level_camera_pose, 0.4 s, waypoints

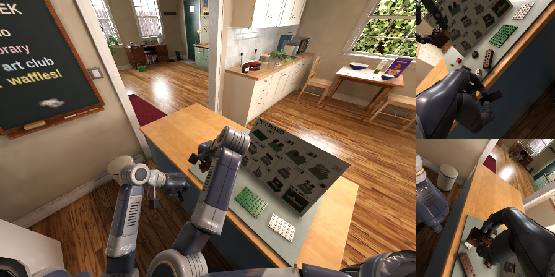R -5 449 355, 0 100 0, -50 0 87, 25, tips 14 26 124, 23 66 125, 5 66 124, -10 43 56, -22 42 51. L -123 580 294, 0 100 0, -88 0 -47, 5, tips 18 -32 107, 19 -59 108, 6 -45 63, -10 -43 56, -22 -42 51. Base. Camera 1555, 0 66 75, 100 0 0
R499612339500600500450500587025t500500500i500500500m500500500r500500500l500500500 L469645324500600500412500453005t500500500i500500500m500500500r500500500l500500500 B500500500

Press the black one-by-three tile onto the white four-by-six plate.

R500615338500600500451500587011t505539483i498479492m500480491l501499501 L469645324500600500412500453000t499495497i501507496
